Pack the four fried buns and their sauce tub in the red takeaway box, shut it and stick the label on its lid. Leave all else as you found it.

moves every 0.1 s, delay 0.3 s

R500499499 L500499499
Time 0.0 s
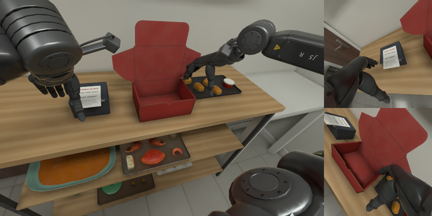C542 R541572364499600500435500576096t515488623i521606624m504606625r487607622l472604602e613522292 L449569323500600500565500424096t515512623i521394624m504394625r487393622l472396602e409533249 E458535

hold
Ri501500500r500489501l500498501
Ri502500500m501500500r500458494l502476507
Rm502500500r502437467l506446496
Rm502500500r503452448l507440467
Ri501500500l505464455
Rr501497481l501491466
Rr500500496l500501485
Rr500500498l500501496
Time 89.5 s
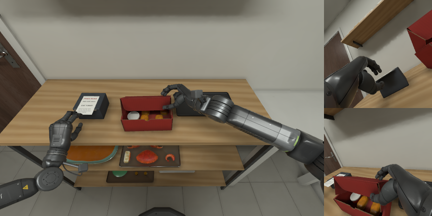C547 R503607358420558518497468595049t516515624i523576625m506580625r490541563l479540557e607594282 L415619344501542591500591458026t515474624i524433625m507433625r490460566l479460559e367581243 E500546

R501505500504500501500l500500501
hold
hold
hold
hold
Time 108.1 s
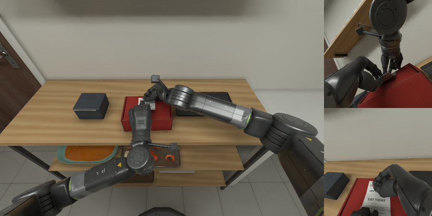C547 R482614371429569511514499599000t516541623i524551625m505542619r490542560l478540555e583585305 L483610351492554584504584446000t516464623i523451624m505450624r490457556l478458551e414620272 E500546

R504513504 L500500493
L501500488t499502499
Rt500505499i499497499m500513510 L502499484m500499500
Rt500510497i498494498m500512509 L502498480t498500499e498503494
Rt500513495i498493497m500511508r500500498l500500498 L502497479t498499499e498502494
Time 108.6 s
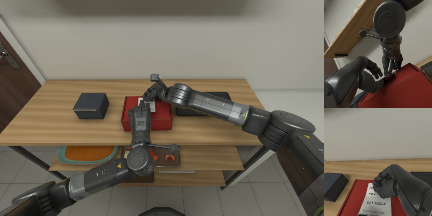C547 R482615373429570510514500599000t517541623i524550625m505535615r490542560l478540555e582584305 L483610349492554584505584446009t517469624i523446624m505446624r490457556l478458551e414621270 E500546

Rt499512496l500501498 L502497481e499502494
Rm500511509r500501497 L501498486t499499500i500497500m500496500r500501502l500501501
Rl500501498 L501501494t500499501i501495501m500494501r500502504l500501504
Rt500510497m501510508r499501498 Li501495501r500501503l500501503
Lt500499501i501496501m501497501r500501506l501501505
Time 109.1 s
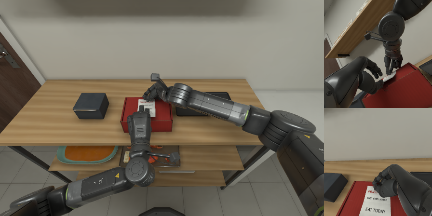C547 R482615373429570510514500599000t517545622i525551626m505535614r490542558l478541553e582584306 L484610341493554584505584446009t515469623i523445624m505445624r490457556l478458551e413622268 E500546

hold
Lr500501505l501501504
Lr500500502l500500502
Lr500500502
L500501503r500500501l500500501
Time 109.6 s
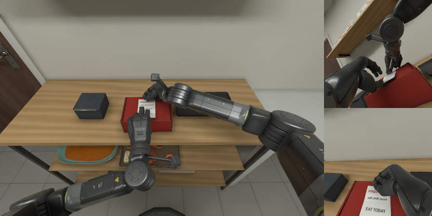C547 R482615373429570510514500599000t517546623i525552626m504535614r489543556l478542551e582584306 L484610340492554584504584446014t515468624i524439626m506439625r490460564l479460557e413622267 E500546

hold
L500501503
hold
hold
hold
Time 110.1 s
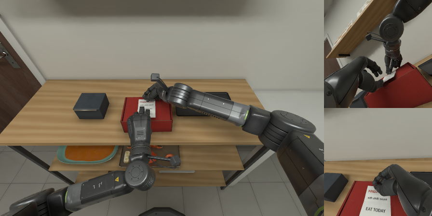C547 R482615373429570510514500599000t517546623i525552626m504535614r489543556l478542551e582584306 L484610340492554584504584446014t515468624i524439626m506439625r490460566l478461560e413622268 E500546

R501509502 L488498501500501500500
R500506502500501498500 L475494500500503500500
R500505500 L461491499499505500500
R500504497 L453489498499506500500e444468486
R500503487 L449488497500506500500e439459483
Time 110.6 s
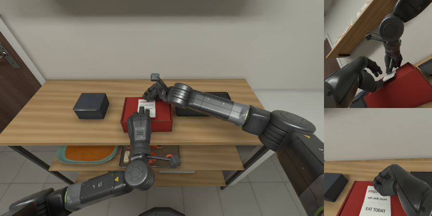C547 R482615373429570510514500599000t517546623i525552626m504535614r489543556l478542551e581583306 L481609340493554584504584446014t515468624i524439626m506439625r490460566l478461560e408620266 E500546

R500502477 L449488497500506500500e442452479
R500503470m501506506 L449488496500506500500e445446474
R501504467 L449487496500506500500e450439472
R502504466 L450487496500506500500e456433471
R502505466499500500500 L450487496500506500500
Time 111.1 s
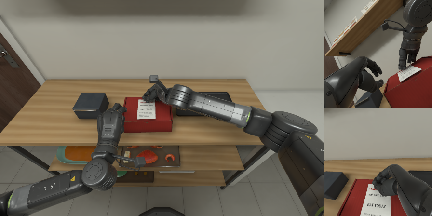C547 R482614367430571511515500599000t517547623i525552626m505540618r489543556l478542551e584585303 L458604339502555584498584445014t515468624i524439626m506439625r490460566l478461560e380599256 E500546

R502504466 L449487496500506500500
R502504467t499505498i497492497m501506504r500501498l500501499 L451487497500505500500
R502503472t498497500i498496499m501509505r500501499l500500499e506506493 L458489498500504500500
R502503477r500499501l501499501e505503495 L467491498500504500500
R502503487r500498503l501498503 L481495499
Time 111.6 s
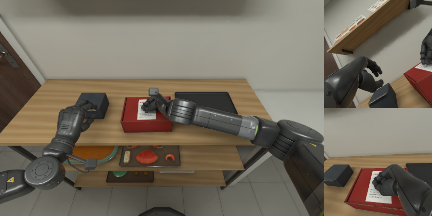C547 R483615351430571511515500599000t517547622i525553626m505540619r489543556l478542551e589590299 L433598337511554583493584446014t515468624i524439626m506439625r490460566l478461560e363564242 E500546

Rr500499504l501499503
Ri499496499m500506504l501499502
Ri499497499r500500502l501500502
hold
Rm500506504 L501499500
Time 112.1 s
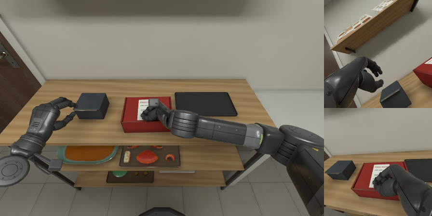C547 R483615344430571511515500599000t517545622i524553626m505543621r490542559l478541553e590591298 L422595337515554583490584446014t515468624i524439626m506439625r490460566l478461560e362551238 E500546

R502501499t499499500 Lt500503500i500497500m500497500
R503489499t499494501i500502500m500511505r500499501l500500501 Lt500508500i500492500m500492500
R507476498t499485501i502513501m500520505r500500502l500500502
R523467498t498479502i501513500m500523504r500500502 Lm500495500
R541470496t499484501i500515500m500516501r500500502l500500502e536476490
R554473495i499507499r500500502e548474480
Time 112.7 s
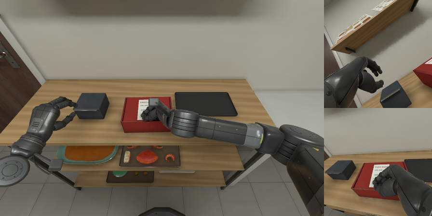C547 R483613344430571511515500599000t517542623i524554626m505550624r490541561l478540555e591589299 L422595337514554583491584446024t515473624i524434626m506434625r490460566l478461560e362551238 E500546

R557476494r500500502l500500502e550474473
R557478494e549474466
R554479494t500501500i499500500r500499501l500499501e544473463
R547481496m501499499r500499501e537475465
R538486497l501499501
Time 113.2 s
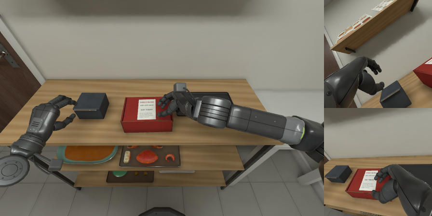C547 R505599341430571511515500599032t515523624i525570626m505570626r490542564l478540558e612576288 L422595336515554583490584446030t515476624i524431626m507431625r490460566l478461560e362551238 E500546

R522491498r500499501
hold
hold
hold
hold
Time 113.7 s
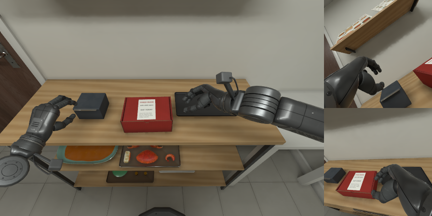C547 R523592340430571511515500599030t515524624i524570626m506569625r490540566l479539560e624569276 L421595337514554583490584446030t515476624i524431626m507431625r490460566l478461560e361551238 E500546

hold
R502501501 L501499499
hold
L501499499
hold
hold
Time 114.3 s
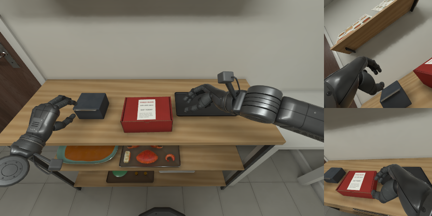C547 R523592340430571511515500599030t515524624i524570626m506569625r490540566l479539560e624569276 L421595336514554583490584446030t515476624i524431626m507431625r490460566l478461560e362551238 E500546

hold
hold
hold
hold
hold
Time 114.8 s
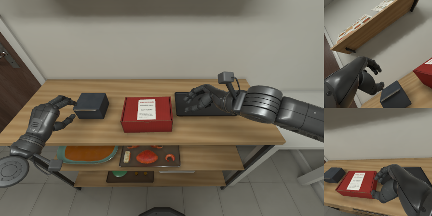C547 R523592340430571511515500599030t515524624i524570626m506569625r490540566l479539560e624569276 L421595336514554583490584446030t515476624i524431626m507431625r490460566l478461560e362551238 E500546

hold
hold
hold
hold
hold
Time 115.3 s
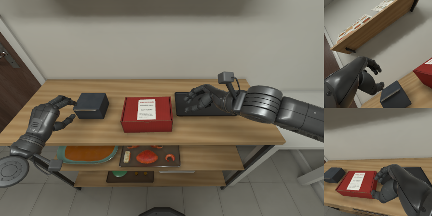C547 R523592340430571511515500599030t515524624i524570626m506569625r490540566l479539560e624569276 L421595336514554583490584446030t515476624i524431626m507431625r490460566l478461560e362551238 E500546

done
